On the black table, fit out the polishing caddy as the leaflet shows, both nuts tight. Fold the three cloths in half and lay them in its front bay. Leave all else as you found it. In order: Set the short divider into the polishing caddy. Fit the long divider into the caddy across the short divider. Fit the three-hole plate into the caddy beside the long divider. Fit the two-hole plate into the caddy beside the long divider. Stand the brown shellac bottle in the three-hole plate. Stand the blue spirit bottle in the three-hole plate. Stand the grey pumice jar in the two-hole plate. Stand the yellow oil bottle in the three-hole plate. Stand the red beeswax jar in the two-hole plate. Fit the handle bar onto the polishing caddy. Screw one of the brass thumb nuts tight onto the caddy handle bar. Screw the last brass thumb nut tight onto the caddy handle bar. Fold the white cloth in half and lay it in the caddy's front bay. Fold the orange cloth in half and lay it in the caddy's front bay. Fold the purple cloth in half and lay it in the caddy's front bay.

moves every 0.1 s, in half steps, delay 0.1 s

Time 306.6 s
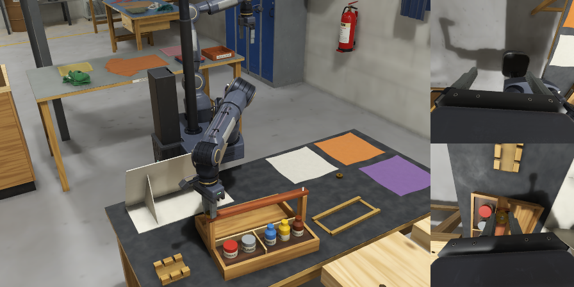C529 R489720528500600500440500580027e519639596 L541649808500600500539500408110e468607787

R499498503500506500500
R499498503500506500500
R498498501500506500500
R498498501500506500500
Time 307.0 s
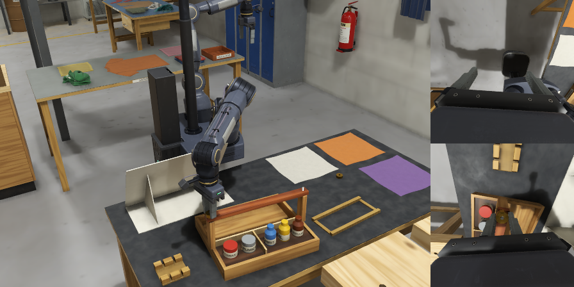C529 R489720528500600500442500581027e520639596 L541649808500600500539500408110e468607787

R498498501500508500500
hold
R499498503500506500500
R499498503500506500500
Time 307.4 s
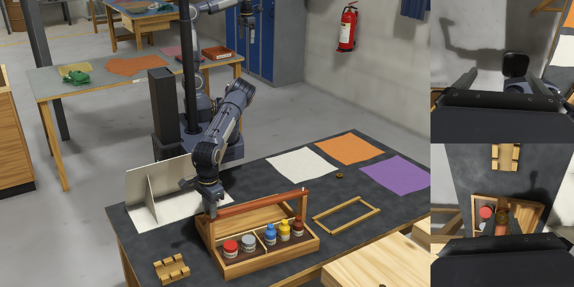C529 R489720528500600500444500583027e520639596 L541649808500600500539500408110e468607787

hold
R498498501500506500500
hold
R498498501500506500500
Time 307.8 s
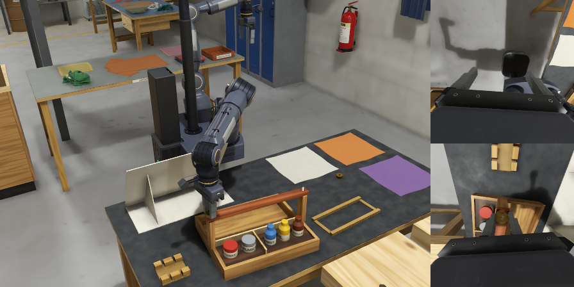C529 R489720528500600500445500584027e520639596 L541649808500600500539500408110e468607787

hold
R498498501498506501500
hold
R499498503499506498500
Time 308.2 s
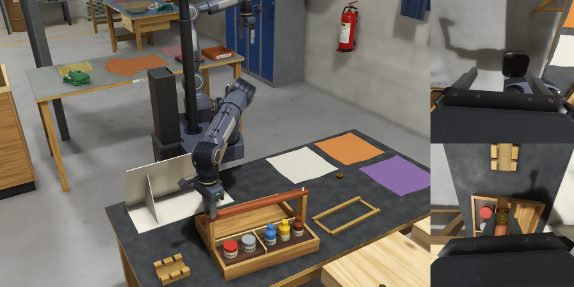C529 R489720528500600500446500584027e520639596 L541649808500600500539500408110e468607787

R499498503499506498500
hold
R498498501500506500500
hold
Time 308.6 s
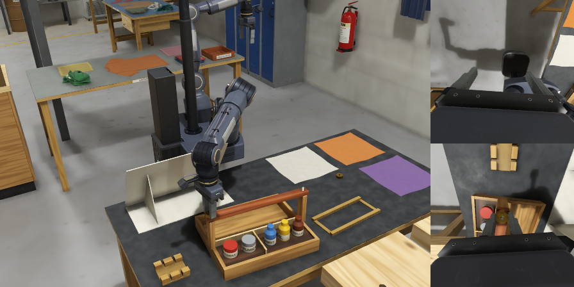C529 R489720528500600500447500585027e520639596 L541649808500600500539500408110e468607787

R498498501500506500500
R498498501500508500500
hold
hold
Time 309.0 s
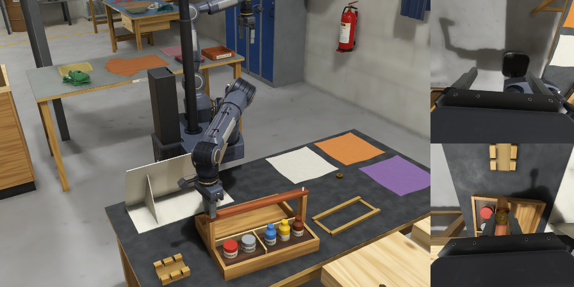C529 R489720528500600500448500586027e520639596 L541649808500600500539500408110e468607787

hold
R499498503500506500500
hold
R499498503500506500500
R499498503500500500500
hold
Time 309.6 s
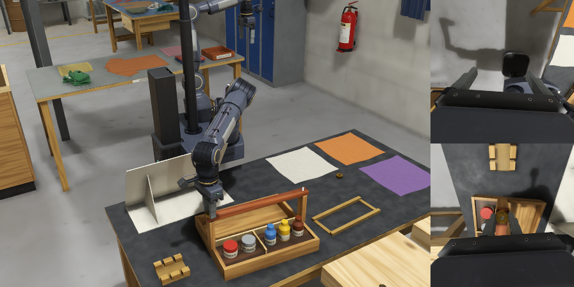C529 R489720528500600500449500586027e520639596 L541649808500600500539500408110e468607787

hold
hold
hold
R498498501500500500519
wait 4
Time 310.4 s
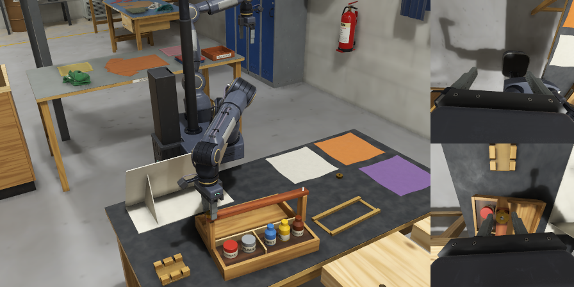C529 R489720528500600500449500586046e520639596 L541649808500600500539500408110e468607787

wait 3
R499494503
R500486504500498500500
R505478509500494500500
R509474515499490498500
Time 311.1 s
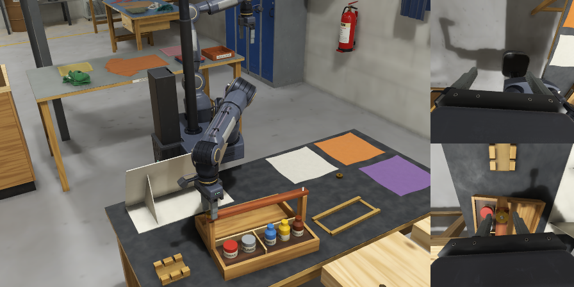C529 R489718528500600500448500585046e520638597 L541649808500600500539500408110e468607787

R518476531499482498500
R528482546500474500500
R538492561500466500500
R546500570500462500500
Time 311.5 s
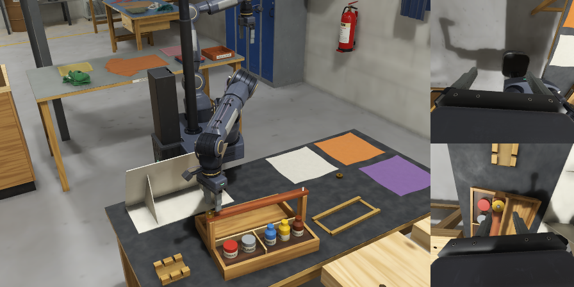C529 R493714534500600500438500579046e522632602 L541649808500600500539500408110e468607787

R549504575500462500500
R550504577500462500500
R552504576500462500500
R552506572501464502500
